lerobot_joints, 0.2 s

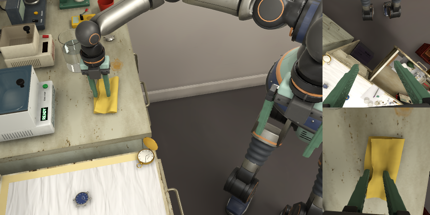R joints 30 88 -38 73 91 -82 -52, 341 -621 20, 0 1 -100, -59 81 1, 30. L joints 120 -5 -92 66 -60 98 -108, 404 -74 268, 0 0 -100, 0 100 0, 80. Torso joints 323. Camera 807 -77 751, -54 -36 -76, -55 83 -1
{"right_j1.pos": 29.9, "right_j2.pos": 88.1, "right_j3.pos": -37.9, "right_j4.pos": 73.1, "right_j5.pos": 91.3, "right_j6.pos": -81.9, "right_j7.pos": -52.2, "right_grip.pos": 37, "left_j1.pos": 120.5, "left_j2.pos": -4.6, "left_j3.pos": -92.1, "left_j4.pos": 66.1, "left_j5.pos": -60.2, "left_j6.pos": 97.9, "left_j7.pos": -107.7, "left_grip.pos": 100, "t1.pos": 322.9}

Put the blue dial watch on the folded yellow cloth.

{"right_j1.pos": 30.9, "right_j2.pos": 88.8, "right_j3.pos": -36.9, "right_j4.pos": 73.6, "right_j5.pos": 91.2, "right_j6.pos": -84.0, "right_j7.pos": -52.0, "right_grip.pos": 37, "left_j1.pos": 120.5, "left_j2.pos": -4.5, "left_j3.pos": -92.1, "left_j4.pos": 66.2, "left_j5.pos": -60.2, "left_j6.pos": 97.9, "left_j7.pos": -107.7, "left_grip.pos": 100, "t1.pos": 322.9}
